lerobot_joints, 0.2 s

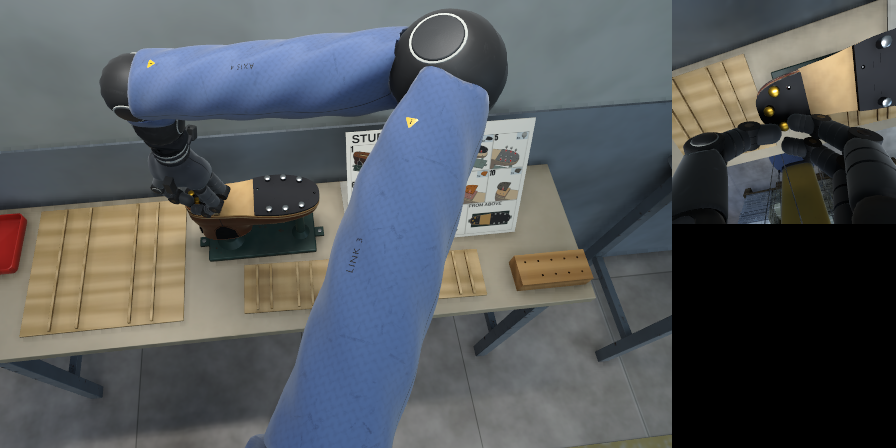R joints 110 29 -117 110 -68 11 -82, 721 -113 1015, 0 1 -100, -34 -94 -1, 3, tips 0 -15 159, 15 13 161, -15 8 159. Torso joints 755. Base. Camera 197 -319 1898, 45 -7 -89, -12 -99 2
{"j1.pos": 110.3, "j2.pos": 29.5, "j3.pos": -116.8, "j4.pos": 109.6, "j5.pos": -68.4, "j6.pos": 11.0, "j7.pos": -81.8, "grip.pos": 2, "thumb_x.pos": 0.0, "thumb_y.pos": -14.5, "thumb_z.pos": 158.9, "index_x.pos": 15.2, "index_y.pos": 13.2, "index_z.pos": 160.8, "middle_x.pos": -15.2, "middle_y.pos": 7.9, "middle_z.pos": 158.9, "t1.pos": 755.5, "forward.pos": 0.0, "left.pos": 0.0, "turn_left.pos": 0.0}

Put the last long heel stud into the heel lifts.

{"j1.pos": 109.9, "j2.pos": 29.6, "j3.pos": -117.0, "j4.pos": 109.6, "j5.pos": -68.1, "j6.pos": 10.5, "j7.pos": -81.9, "grip.pos": 0, "thumb_x.pos": 0.0, "thumb_y.pos": -12.6, "thumb_z.pos": 157.2, "index_x.pos": 15.2, "index_y.pos": 8.2, "index_z.pos": 157.9, "middle_x.pos": -15.2, "middle_y.pos": 8.6, "middle_z.pos": 158.7, "t1.pos": 755.6, "forward.pos": 0.0, "left.pos": 0.0, "turn_left.pos": 0.0}
